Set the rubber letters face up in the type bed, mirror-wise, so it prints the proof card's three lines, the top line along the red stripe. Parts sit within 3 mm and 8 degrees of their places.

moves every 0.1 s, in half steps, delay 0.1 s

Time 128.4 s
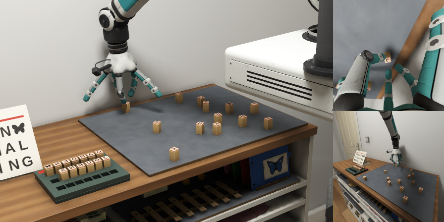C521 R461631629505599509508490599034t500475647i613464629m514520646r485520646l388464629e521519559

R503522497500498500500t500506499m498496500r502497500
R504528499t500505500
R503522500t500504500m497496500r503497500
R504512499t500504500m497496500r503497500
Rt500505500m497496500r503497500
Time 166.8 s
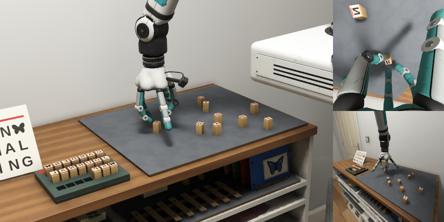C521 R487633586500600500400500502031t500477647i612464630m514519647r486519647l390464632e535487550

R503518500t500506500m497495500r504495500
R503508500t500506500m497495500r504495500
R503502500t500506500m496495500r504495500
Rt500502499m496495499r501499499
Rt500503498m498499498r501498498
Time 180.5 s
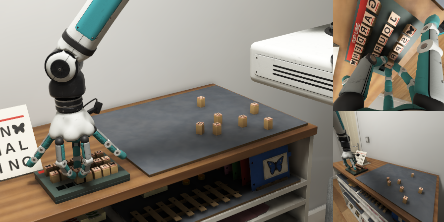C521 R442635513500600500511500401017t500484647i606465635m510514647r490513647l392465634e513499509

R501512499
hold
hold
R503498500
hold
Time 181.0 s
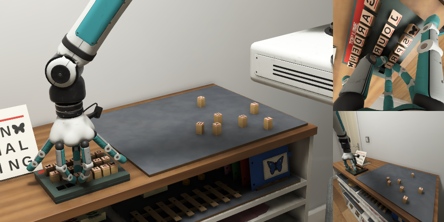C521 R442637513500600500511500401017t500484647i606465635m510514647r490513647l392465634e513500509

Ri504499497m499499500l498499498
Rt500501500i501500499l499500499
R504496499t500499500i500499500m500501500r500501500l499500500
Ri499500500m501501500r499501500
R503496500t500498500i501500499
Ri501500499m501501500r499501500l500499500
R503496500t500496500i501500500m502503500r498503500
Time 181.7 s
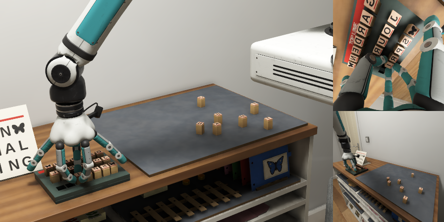C521 R442637513500600500511500401020t500482647i606466635m511515647r489514647l392465633e513500509

R501492499t500494500i504499497m504505500r496506500l497499498
R503486500t500494500i505498496l497499497
R503474500i505499496l496499497
R510466505i504499496
R526466522l497499497
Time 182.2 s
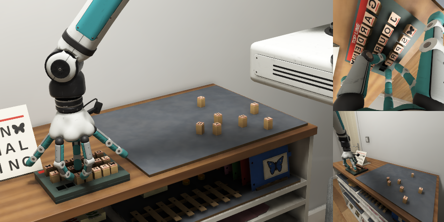C521 R442633513500600500511500401033t500476647i611464631m515520647r486520647l390464632e514498509

R548470546
R571472571500504500500m500500499
R590472586500508500500
R599472593500510500500
R602474593500510500500
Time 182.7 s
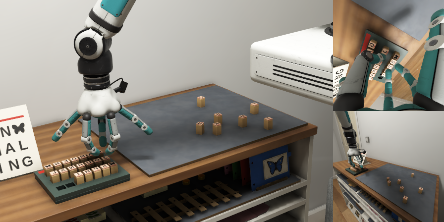C521 R458626530499600500507500400034t500475647i612464629m515520646r485520647l388464630e521485517

R605480591501512499500
R607486589501512499500
R608492588501512499500
R610498587500514497500
R610506587500514497500
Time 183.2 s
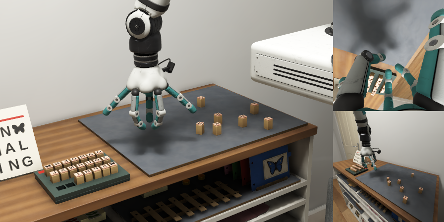C521 R488622557500600500495500400034t500475647i613464629m515520646r485520647l388463629e537473534

R608512585500512500500
R604518581500510500500
R596520575501510499500
R578522558
R555522542
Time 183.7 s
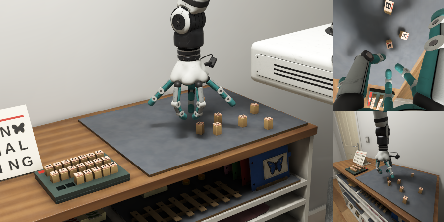C521 R512626577500600499486499401034t500475647i613464629m515520646r485520647l388463629e546472546

R529522522501502499500
R512522508
R506514500
hold
hold
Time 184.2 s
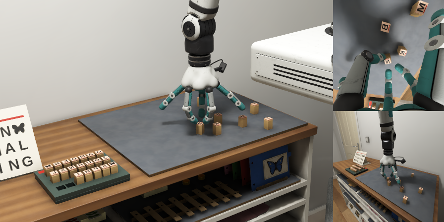C521 R517632581500600500485500401034t500475647i613464629m515520646r485520647l388463629e547476552

hold
R501510501501498501500t500502500m499499500r501498500
R501520501t500506500m497497500r503496500
R501524501r503496500
R500518500t500506500m497497500r503496500
R503510497t500506500m497496500r503495500
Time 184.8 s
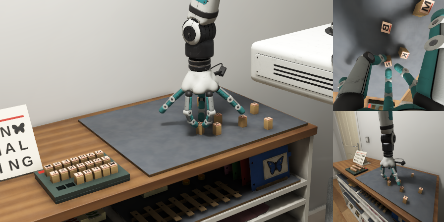C521 R517636582500600500486500401025t500481647i613464629m513518646r488517647l388463629e545479554

Rt500506500r503496500
R503498500t500506500m497496500r504495500
Rt500500499m497496500r501499499
Rt500502498i499500501m500499499r502498498
Ri498500502l502501501
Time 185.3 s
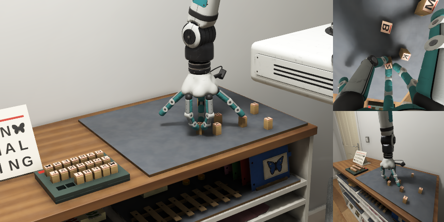C521 R517637581500600500486500401018t500484648i613464629m510514647r490514648l388463629e545479555

R503496500r501498499l502501502
R503476500i498501502l502501502
R501458499
R499452496
R492454488500502500500
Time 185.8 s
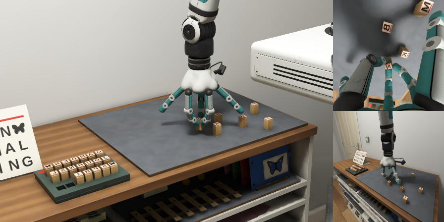C521 R517631581500600501486501401018t500485647i610464632m511514646r490514647l390464632e547474551

R469460472500510500500
R443464452500522500500
R422466436500544500500
R411464427499564501500
R408468424499574501500
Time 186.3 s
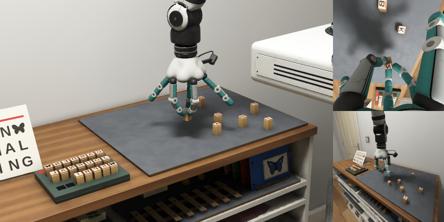C521 R503621570500600501462501407018t500485647i610465632m511514646r490515647l390465632e543469539

R408470424499576501500
R408474424499578501500
R407478423499578501500
R408484421499578501500
R408490421499578501500
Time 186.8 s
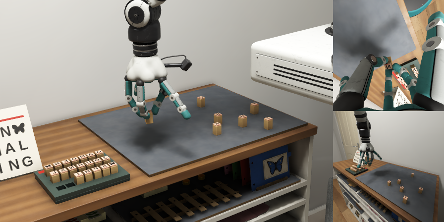C521 R480615551500600501415501448018t500485647i610465632m511514646r490515647l390465632e537470528

R409496418499576501500
R410502417499576501500
R411510418499578501500
R414518419499576501500
R418528420500568503500
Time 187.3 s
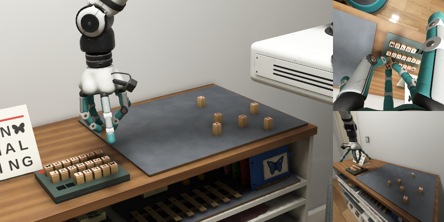C521 R453616527501600500403501524018t500485647i610465632m511514646r490515647l390465632e523482514

R427532423500558503500
R443534438499538501500
R461532457499518501500
R481528477500506503500
R495524491500502503500
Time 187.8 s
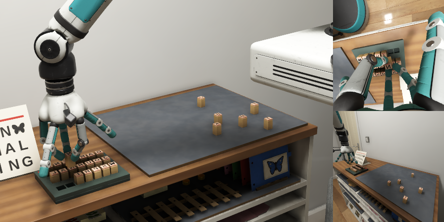C521 R438624511501600500418501557018t500485647i610465632m511514646r490515647l390465632e515495508

R501512499
hold
R503498500
hold
R504500499
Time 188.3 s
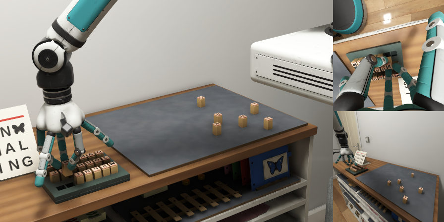C521 R437627510500600500418500558018t500485647i610465632m511514646r490515647l390465632e514497507

R506510500500502500500
R508522500
R507526502500502500500
R504522502
R503518500
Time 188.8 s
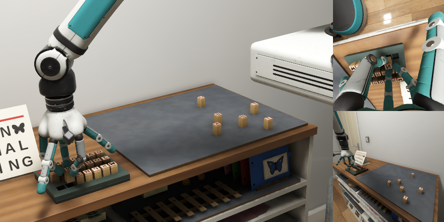C521 R437633510500600500419500559018t500485647i610465632m511514646r490515647l390465632e513501508

R504516499
R503514497
R501514499
R503508500
hold
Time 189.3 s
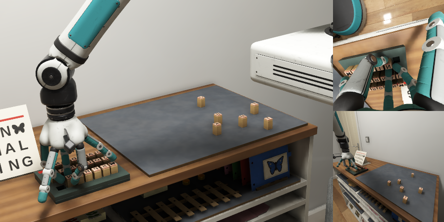C521 R437637510500600500419500559017t500485647i610465632m511514646r490513647l390465632e512503507

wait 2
Rt500501500
R503498500t500501500r500501500
Rt500499500m500501500
R503498500m501501500r499501500
R503496500t500498499m501502500r499501500
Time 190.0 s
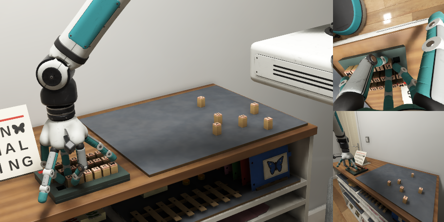C521 R438637510500600500419500559018t500484647i610465632m511515646r490514647l390465632e512503507

Rm501502500r498502500
R503492500t500495499m503504500r496506500
R503486500t500492500i501499499m504506500r494508500l499499499
R503476500t500494500i502499498l498499498
R506468503m501502500r498503500l498499498
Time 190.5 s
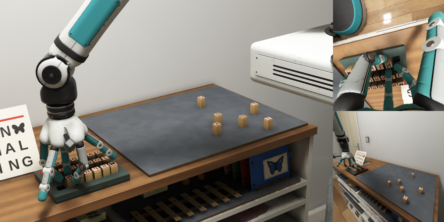C521 R437635510500600500419500559031t500477646i610464631m514519646r486519646l390464631e512501508

R519470523i502499498m500500501r500499500
R536478548r501499500l499500499
R553484576500498500500
R565484595500494500500l499500499
R572486605500486500500
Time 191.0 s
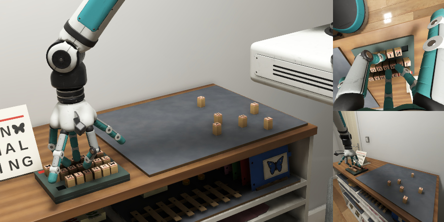C521 R446629522500600500418500558034t500476646i612463629m515520647r485520647l388464630e517492516

R573486609500478500500
R573486609501472499500
R572486608501468499500
R572488608500466500500
R573490609500466500500
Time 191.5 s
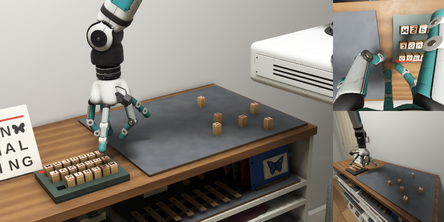C521 R462626549500600500408500540034t500476646i612463629m515520647r485520647l387464629e524485528

R573490609501468499500
R573490609501468499500
R573492609501468499500
R573492609503468500500
R573494606501466501500
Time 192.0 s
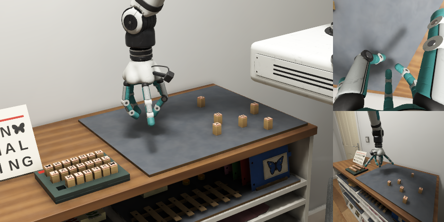C521 R483624581500600500400500508034t500476646i612463629m515520647r485520647l387464629e537482547

R575496608500466500500
R576500606501468499500
R578502605501468499500
R581506602501470499500
R581510602501474499500
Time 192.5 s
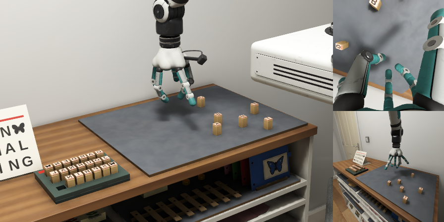C521 R502625611500600499403500477034t500476646i612463629m515520647r485520647l387464629e547485562

R577512592500482500500
R570514582501490501500
R557514565
R542514546
R522518524
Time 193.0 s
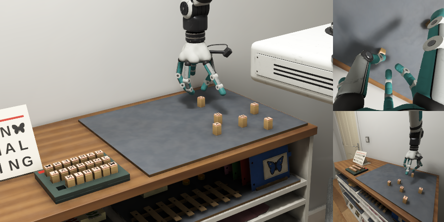C521 R519628633499600500406499466034t500476646i612463629m515520647r485520647l387464629e556492573

R507520507
R501514499
hold
hold
hold
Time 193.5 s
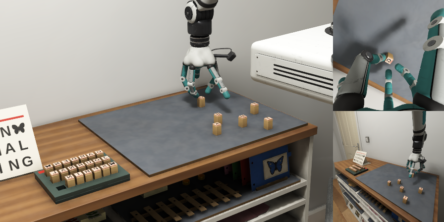C521 R521632635500600500406500466034t500476646i612463629m515520647r485520647l387464629e556494574

R503508500499498499500t500501500m499498500r501499500
R504518499499496499500t500505500m497496500r503496500
R503522497m497495500
R501516499t500505500m496495500r503496500
R501510499t500505500m496495500r503496500
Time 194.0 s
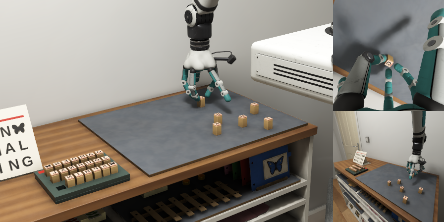C521 R521636635500600499407500464025t500480646i612463629m512517647r488517647l387464629e555498576

Rt500505500m496495499r503496500
Rt500505500m496495499r503495500
Rt500500499m499499499r500499499
Rt500501499i499501501m499498499r501499499l501500501
Ri498501502l502500502
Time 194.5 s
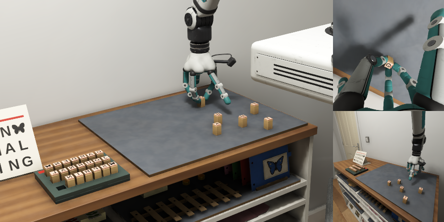C521 R521637635500600499407500464017t500483647i612463629m510513648r490514647l387464629e555498576

R503494500l503501503
R503478500i498501502
R501460499
R499452496
R493456490
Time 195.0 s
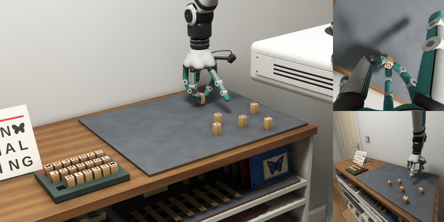C521 R521633635500600500407500464018t500483647i610464632m510513647r490514647l390464632e556495575

R477468467500498500500
R457476442500496500500
R438480418500488500500
R426482402500476500500
R422486395499466501500
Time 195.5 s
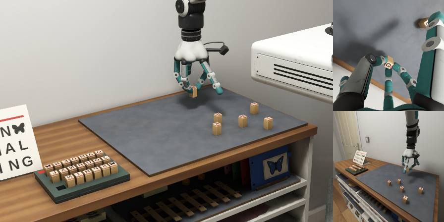C521 R510624621500600500409500458018t500483647i610465632m510513647r490514647l390464632e550485564

R422488395499460501500
R424490394499458501500
R424492394500458500500
R425492395500458500500
R425494395499458501500
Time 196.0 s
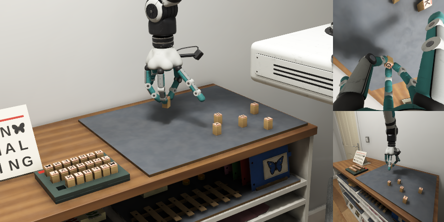C521 R489622592501600500430501428018t500483647i610465632m510513647r490514647l390464632e539480549

R427496394499458501500
R425498392499458501500
R425500392499458501500
R428500392499458501500
R428500392499458501500
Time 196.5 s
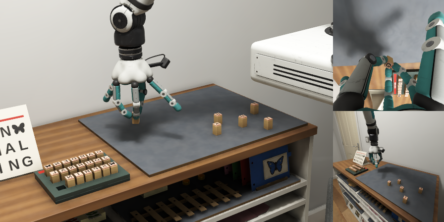C521 R471622566500600500460500408018t500483647i610465632m510513647r490514647l390464632e530481537

R428500392499458501500
R429500391499458501500
R428500389499458501500
R429502391500462500500
R429504394500470500500
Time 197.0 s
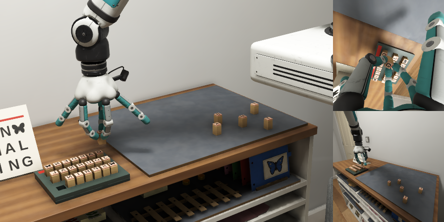C521 R449623533501600500502500400018t500483647i610465632m510513647r490514647l390464632e519489518

R433504398499482501500
R442504407500492503500
R456504426
R470506446499500501500
R483512472
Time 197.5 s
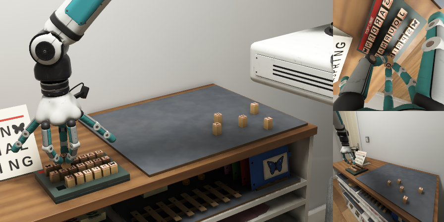C521 R435624511501600501514501401018t500483647i610465632m510513647r490514647l390464632e514497508

R495518491
R501512499
hold
hold
hold
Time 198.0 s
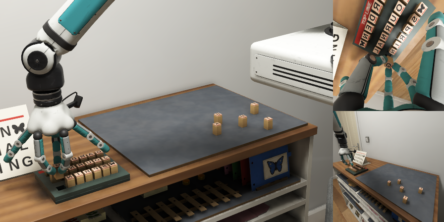C521 R432627507500600500514500401018t500483647i610465632m510513647r490514647l390464632e512501506

R504510502501498501500
R506522503
R506526500500498500500
R503522500
R503520500
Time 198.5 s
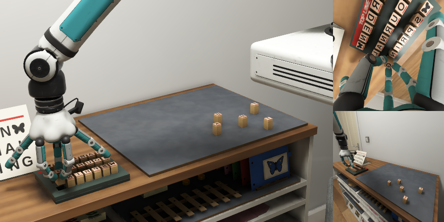C521 R432633507500600500515500401018t500483647i610465632m510513647r490514647l390464632e511504506

R503516500
R504514499
R503512500
R501506499
hold
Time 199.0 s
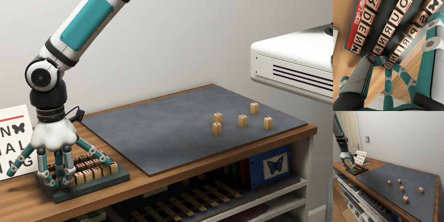C521 R432637507500600500515500401018t500483647i610465632m510513647r490514647l390464632e510507506

hold
hold
R503498500t500501500m499499500r501500500
Rt500499500m500499500r500499500
R503496500m500501500r500501500
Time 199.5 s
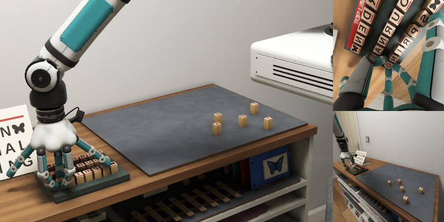C521 R432637507500600500515500401018t500483647i610465632m510513648r490514647l390464632e510507506

Rt500499500m501501500r499501500
Rt500499500r499502500
R503496500t500498500m501502500
R503492500t500495500i501500499m503505500r497504500l499500499
R503486500t500494500i502499498m504506499r496505500l498499498
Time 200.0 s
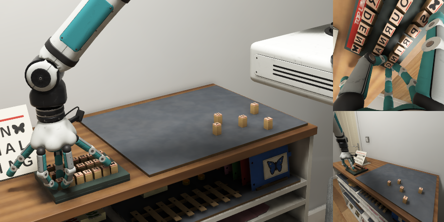C521 R432636507500600500515500401024t500480647i610465632m511515648r488516647l390465632e510507506

R503476500r497504500
R503464497i502499498l498499498
R510454488
R518448475
R527432459
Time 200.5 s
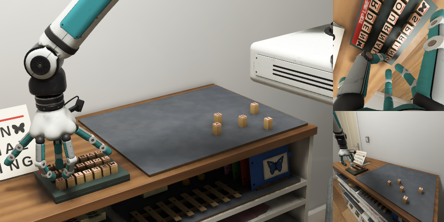C521 R434627505500600500515500401034t500475647i612464630m515520647r485520647l388463629e513499505

R533420445
R535422443
R533434450
R526448463
R518464472
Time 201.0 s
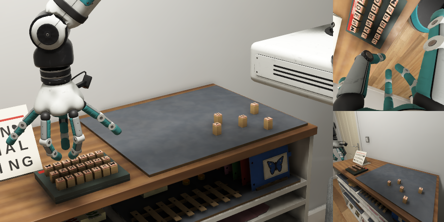C521 R441610493499600500515500401034t500475647i612464629m515520647r485520647l387463629e521485499

R511480485
hold
hold
hold
hold
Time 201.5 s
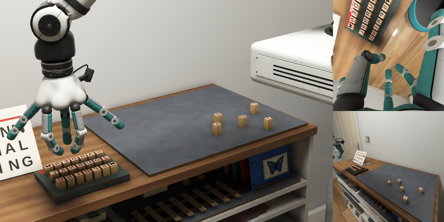C521 R443607490500600500515500401034t500475647i612464629m515520647r485520647l387463629e523481498

hold
hold
hold
hold
hold
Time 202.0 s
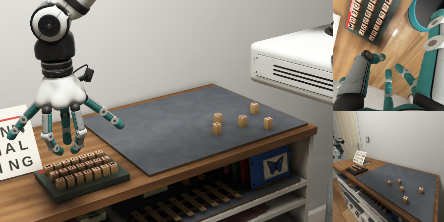C521 R443607490500600500515500401034t500475647i612464629m515520647r485520647l387463629e523481498

hold
